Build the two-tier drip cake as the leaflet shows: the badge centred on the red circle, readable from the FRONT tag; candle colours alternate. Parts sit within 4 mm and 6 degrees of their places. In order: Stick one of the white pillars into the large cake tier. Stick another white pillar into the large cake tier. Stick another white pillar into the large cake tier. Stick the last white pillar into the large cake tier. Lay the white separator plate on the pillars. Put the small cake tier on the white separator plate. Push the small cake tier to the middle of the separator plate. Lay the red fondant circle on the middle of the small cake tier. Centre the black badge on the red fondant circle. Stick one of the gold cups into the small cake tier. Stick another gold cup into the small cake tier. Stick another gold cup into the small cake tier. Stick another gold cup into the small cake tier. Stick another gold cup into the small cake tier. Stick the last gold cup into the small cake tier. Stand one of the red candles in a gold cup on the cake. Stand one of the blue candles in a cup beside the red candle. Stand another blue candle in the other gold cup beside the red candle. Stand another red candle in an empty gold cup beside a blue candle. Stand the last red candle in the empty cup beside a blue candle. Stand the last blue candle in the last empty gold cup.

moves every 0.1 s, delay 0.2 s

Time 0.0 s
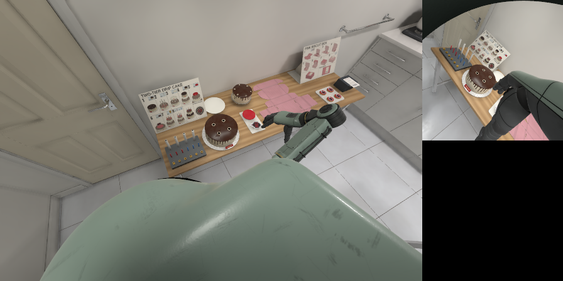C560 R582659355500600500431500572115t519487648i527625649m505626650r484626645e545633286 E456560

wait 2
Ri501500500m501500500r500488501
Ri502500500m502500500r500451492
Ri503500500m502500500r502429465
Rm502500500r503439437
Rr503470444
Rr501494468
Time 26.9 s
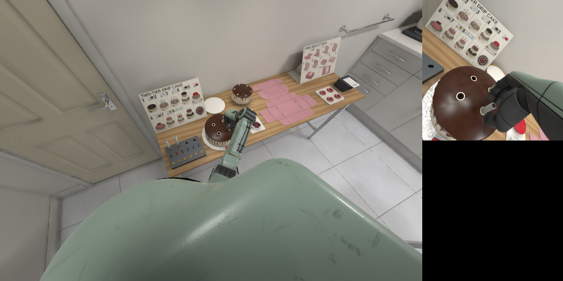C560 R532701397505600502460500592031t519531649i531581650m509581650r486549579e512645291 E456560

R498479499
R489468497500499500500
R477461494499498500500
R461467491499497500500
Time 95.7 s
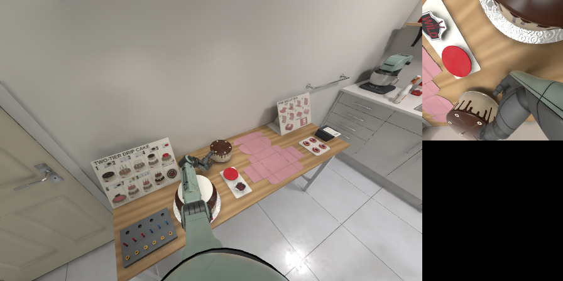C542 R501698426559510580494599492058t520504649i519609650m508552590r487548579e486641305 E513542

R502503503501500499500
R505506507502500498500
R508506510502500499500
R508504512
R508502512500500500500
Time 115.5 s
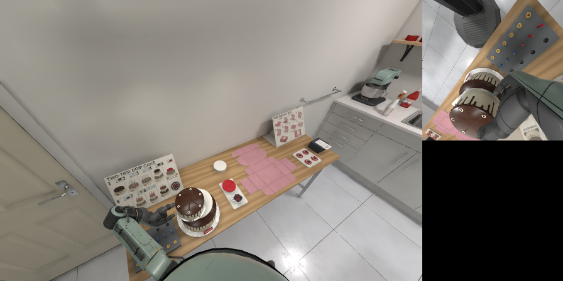C542 R448699334583517553485598491058t520503649i520609650m508552589r487548579e472659261 E513542

hold
hold
R502500501
R504500502
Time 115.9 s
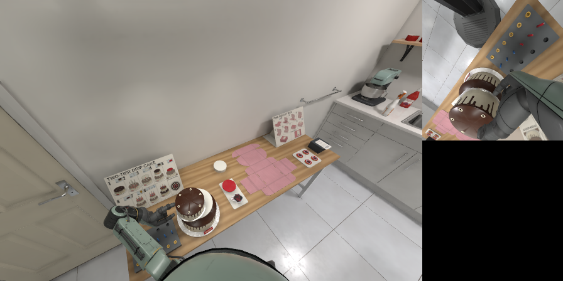C542 R448699335583517553485599491058t520503649i520609650m508552589r487548579e472659262 E513542

R507499503
R510499504
R510499505
R508499505
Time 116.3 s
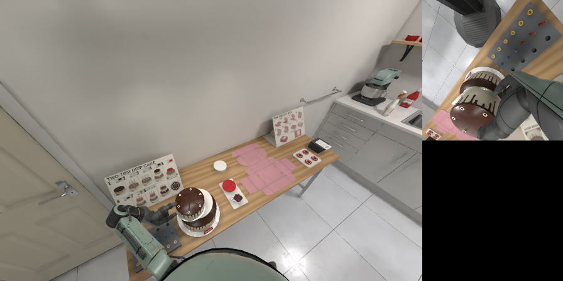C542 R452699336583517553485598491058t520503649i520609650m508552589r487548579e474659261 E513542

R508500506
R509500506i500499500
R509500506
R510500506
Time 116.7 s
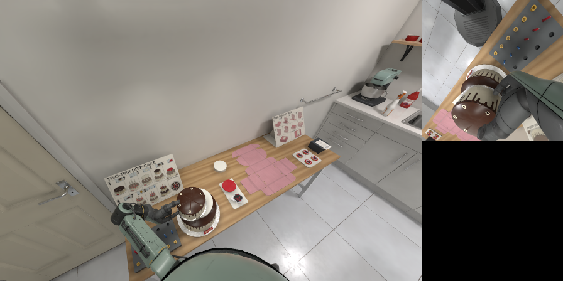C542 R455698339583518553485598491058t520503649i519610650m508552589r487548579e476660262 E513542

R510501506i500498500
R509501506500500499500
R509500506
R509500506
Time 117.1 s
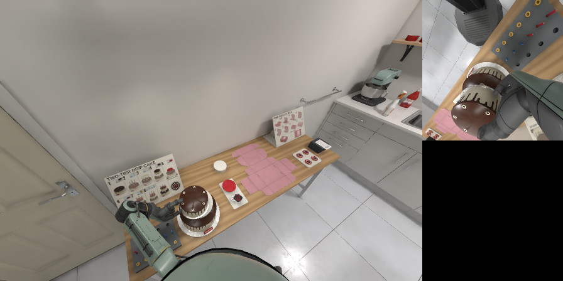C542 R458699341583518553485598491058t520503649i519609650m508552589r487548579e477660262 E513542

R507500505
R504500503i500498501
R503500502
R503500502
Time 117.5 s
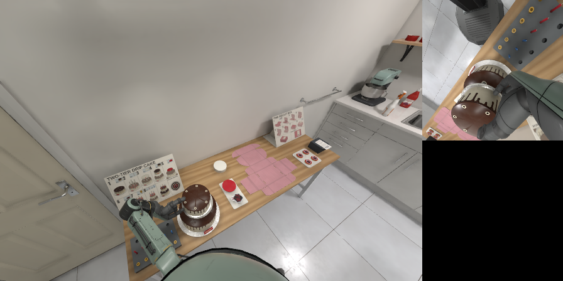C542 R461699343583518552485598491058t520503649i519609650m508552589r487548579e478660262 E513542

hold
hold
hold
R499497499t500495500i501505500
R496493497t500491500i501509500
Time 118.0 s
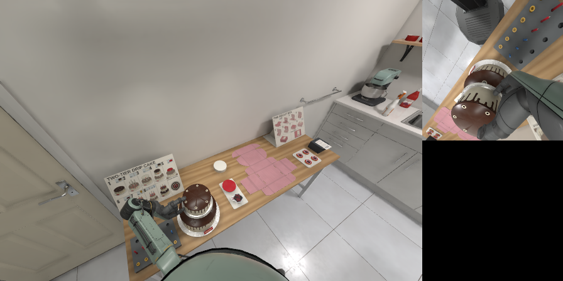C542 R461699343583518553485598491058t520503649i519609650m508552589r487548579e479661262 E513542

R490483494t500489500i501514499
R485473494501501502500t500489499i500511498
R487469507506505510500t500492498i500507498
R493472522511509519500
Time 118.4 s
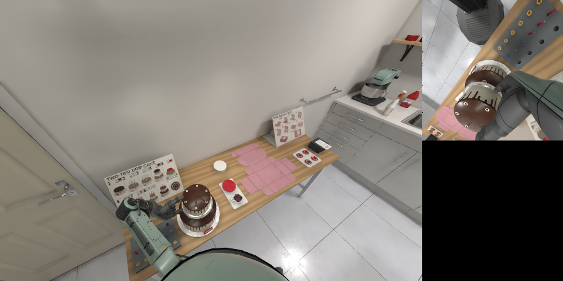C542 R457691341583518552484598491077t520491649i520622649m508552589r487548579e477660262 E513542

R502484536513514526500
R512497545513518528500
R523507549511521528500
R532512549509522527500
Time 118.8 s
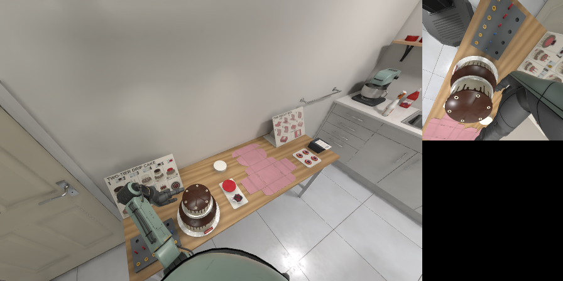C542 R458685354582540540451586515082t520487647i520625648m508552589r487548579e478658269 E513542

R540515545508523524500
R546518540507524522500
R550521537506523521500
R552523534506523520500
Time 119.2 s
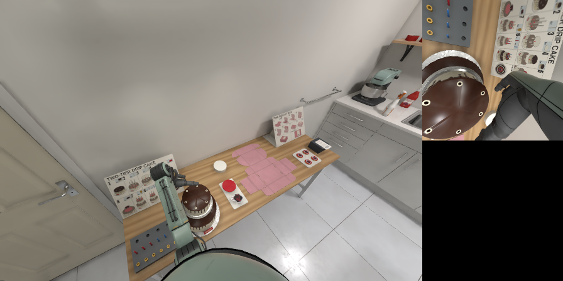C542 R474692373573566518435560546083t520487647i520625648m508552589r487548579e486657278 E513542

R553525531506524519500
R553527528506524519500
R553530526507525519500
R553531524508526520500
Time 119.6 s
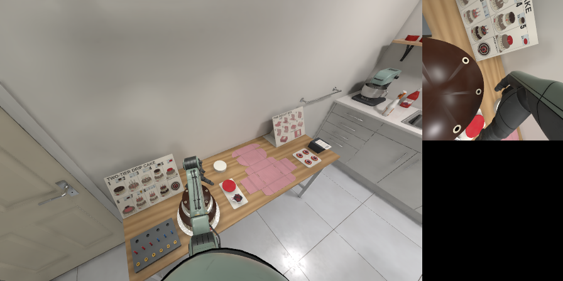C542 R496703387554584500442537573083t520487647i520625648m508552589r487548579e497656284 E513542

R553532522508527520500
R552535520508527519500
R549536517509526518500
R545537515509525517500
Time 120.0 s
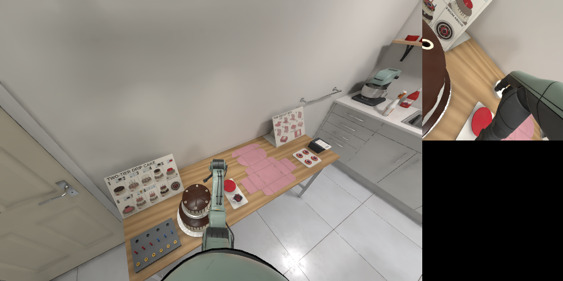C542 R517718397525597493470514594083t520487647i520625648m508552589r487548579e508653288 E513542

R536537511507521514500
R526535507505515510500
R516531504503509506500
R506523501502504502500
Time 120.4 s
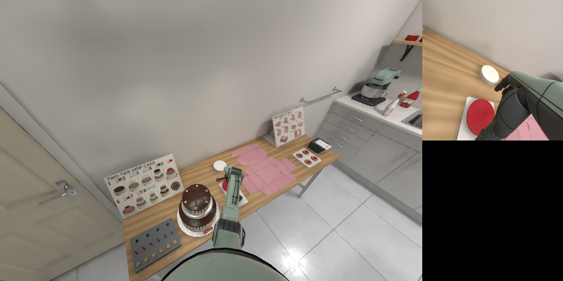C542 R532733403502600498499502600083t520487647i520625648m508552589r487548579e516649294 E513542

R500514499
hold
hold
R500501500
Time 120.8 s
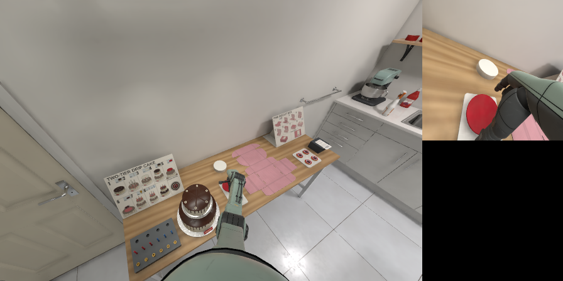C542 R534740403500600500503500600083t520487647i520625648m508552589r487548579e518647297 E513542

hold
R500500500
hold
hold
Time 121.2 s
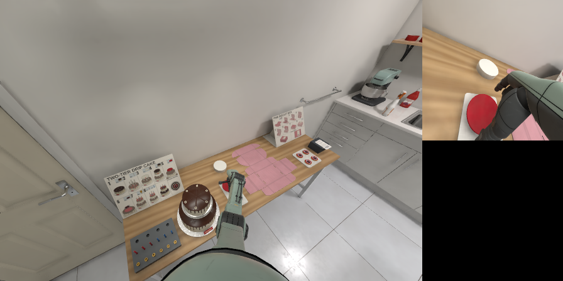C542 R534740403500600500503500600083t520487647i520625648m508552589r487548579e518647297 E513542

hold
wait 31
Rm500500501
Ri503500501m499501512
Ri507500501m499510535
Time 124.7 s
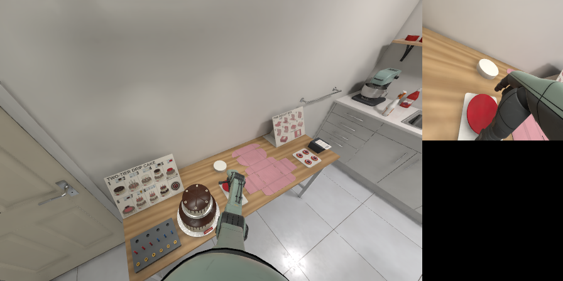C542 R534740403500600500503500600083t520487647i520625648m508552589r487548579e518647297 E513542

Ri508500501m499543554
Ri508500501m501568547
Rm502562524
Rm501535505
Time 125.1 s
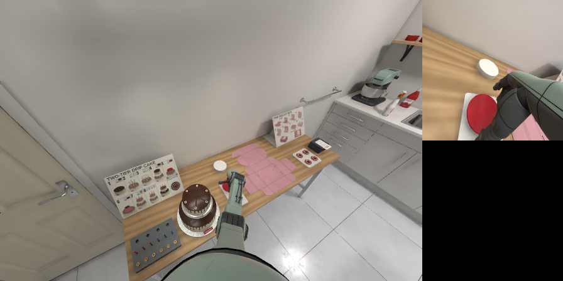C542 R534740403500600500503500600101t520487647i528625649m507589645r487548579e518647297 E513542

Rm501513499
Rm500504500
hold
hold
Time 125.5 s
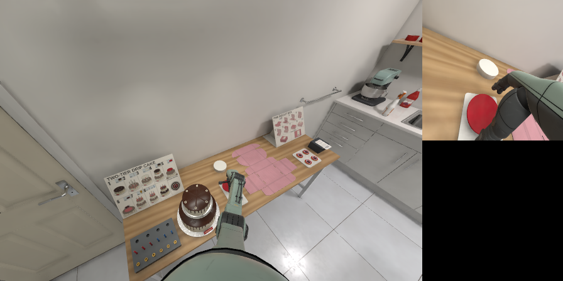C542 R534740403500600500503500600115t520487647i531623650m508625650r487548579e518647297 E513542

R500505500
R501510500
R501513500
R501514500
R500513500
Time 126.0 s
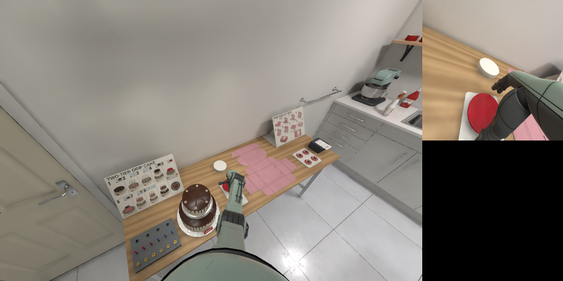C542 R534743403500600500503500600115t520487647i531623650m508626650r487548579e519645300 E513542

R500510500
R500505500
hold
hold
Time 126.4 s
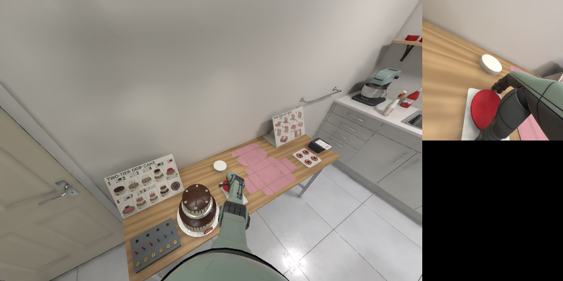C542 R534748403500600500503500600115t520487647i531623650m508625650r487548579e521639306 E513542

hold
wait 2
Rt500509501i500497500m500496500
Rt500511501i500495500m500495500
Ri500496500m500495500
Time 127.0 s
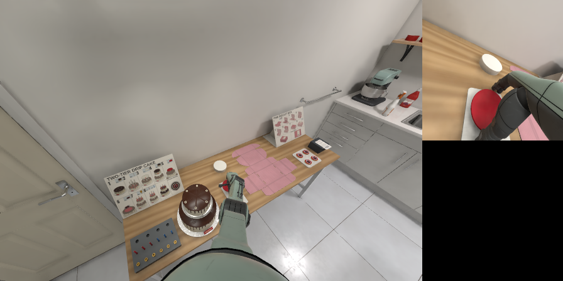C542 R534748403500600500503500600115t520488647i531622650m508625650r487548579e521639306 E513542

Rt500507500i500501498m500495500
Rt500502501i500508498m500495500
Rm500495500
Rm500495500
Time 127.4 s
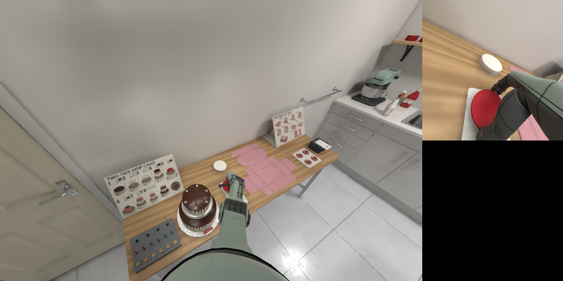C542 R534748403500600500503500600101t520498648i531619651m508618650r487548579e521639306 E513542

Rm500495500
Rt500504500i500498500m500499500
Rt500507501i500497501r500500497
R500497500r500500496
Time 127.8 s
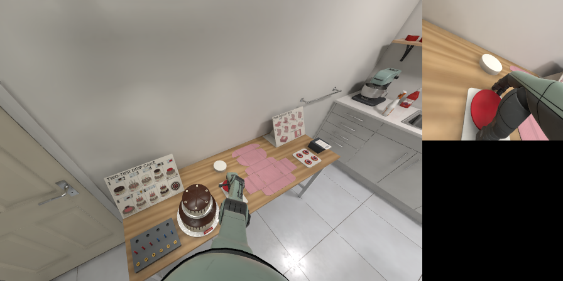C542 R534748403500600500503500600102t520497649i530622650m508614650r487548579e521639306 E513542

R500491500m500497501
R499484499t499503500m500496500r500500496
R497478498m500495500
R496476498r500501497
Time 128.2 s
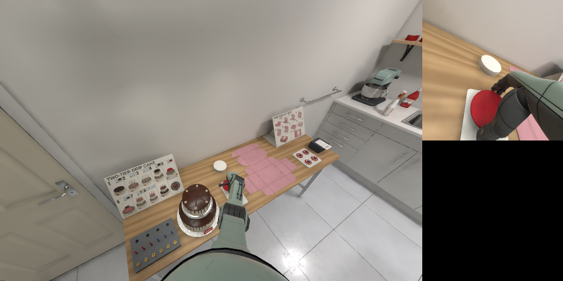C542 R534744403500600500503500600099t520500649i530620651m508617650r487548575e519644300 E513542

R495476497500499500500
R492473495500497500500r500501498
R488468494500495500500
R486465492499495500500
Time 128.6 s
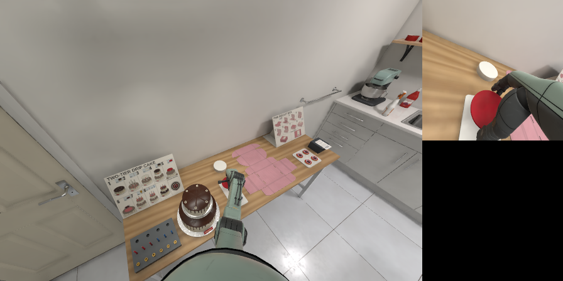C542 R532733401500600500501500600099t519500649i530620651m508615650r487549572e516651291 E513542

R482462490499494500500
R478459487500492500500
R474456484500491501500t500504500i500499500r499501500
R471454480499490501500
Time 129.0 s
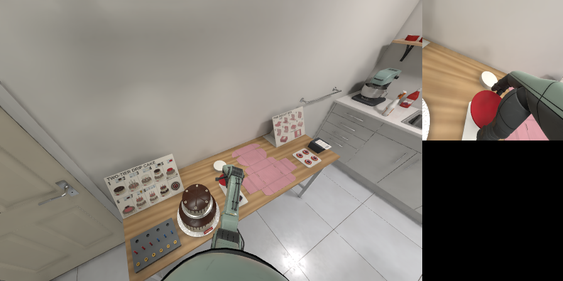C542 R524716397501600501491499600099t519500649i530620651m508615650r487549571e512656283 E513542

R468455476499490500500
R465458472499490500500t500504501m500496501
R463465468499490501500i500499500m500495500
R461474463499489501500
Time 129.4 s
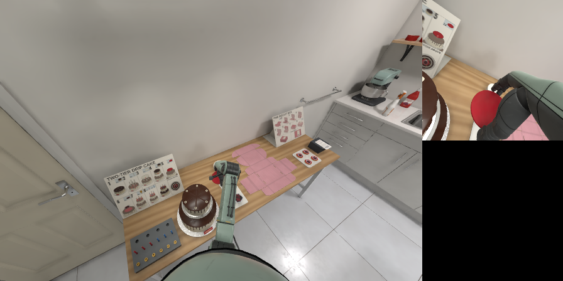C542 R510696386501600501477499597097t520501649i530619651m508615650r486550571e508660275 E513542

R460484458498490501500
R459493455498490501500
R461499457499490501500
R466503462499492501500
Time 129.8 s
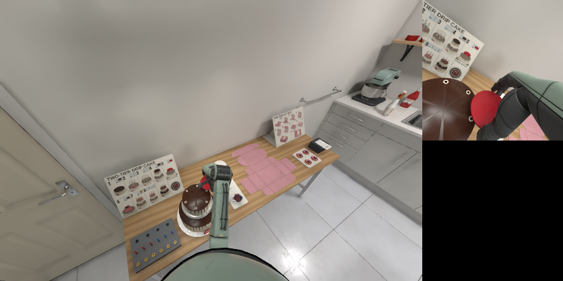C542 R493688368501600501462500593097t520500649i530618651m508614650r486550571e504663262 E513542

R473504470499494501500
R482504481499495501500
R490503490
hold
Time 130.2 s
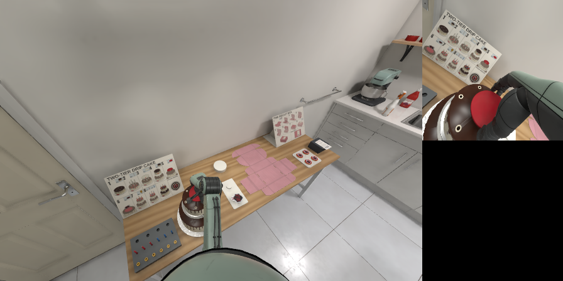C542 R481689355500600501453500588096t520500649i530618651m508614650r486550571e502665251 E513542

hold
hold
R500503501
R500506501
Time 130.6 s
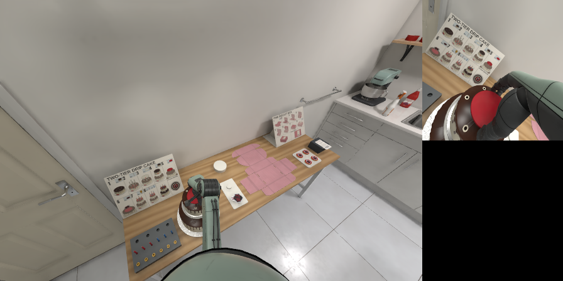C542 R480689354500600500453500588096t520501649i530618651m508614650r486550571e502665250 E513542

R500508501
R500507501
R500504500
hold
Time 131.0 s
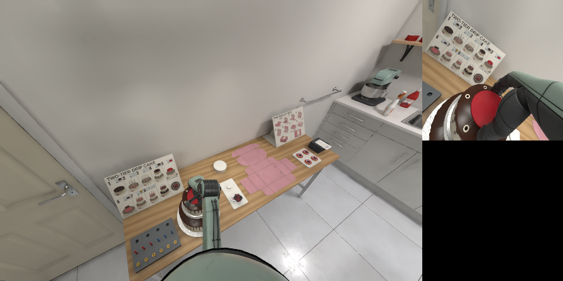C542 R480692354500600500453500588096t520501649i530618651m508614650r486550571e502665250 E513542

R500501500
hold
Rt501503500m500498500
Rt500501500m500499500
Rt500499500m500501500
Ri500501500
Rt500499500i500502500m500501500
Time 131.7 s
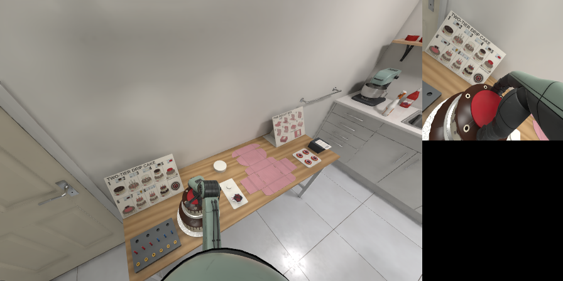C542 R480693354500600500453500588097t520500649i530618651m508614650r486550571e502665249 E513542

Rt500499500i500502500m500502500
Rt500497500i500502499m500504500
Rt500492499i500503499m500511500r500499502
Rt500490499i500504499m500513500r500499505
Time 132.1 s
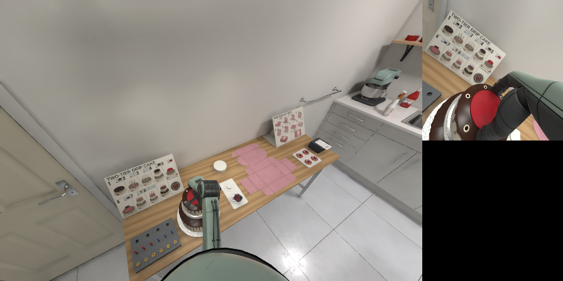C542 R480693354500600500453500588100t520499649i530621651m508615650r486550571e502665250 E513542

Rt500492499m500512500r500499506
Rt500495499i500504499m500505500r501499506
Ri500502499m501500500
Rm500497500
